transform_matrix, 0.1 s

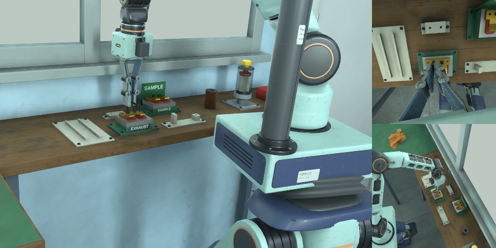R 417 265 86, 2 0 -100, 40 -91 0, 4. Camera -705 610 454, 85 -40 -35, -39 -92 8
matrix: 0.914 0.405 0.018 0.417 0.405 -0.914 0.004 0.265 0.018 0.003 -1.000 0.086; gripper: 0.004

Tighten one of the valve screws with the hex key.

matrix: 0.840 0.542 0.013 0.417 0.542 -0.841 0.003 0.264 0.012 0.004 -1.000 0.093; gripper: 0.000
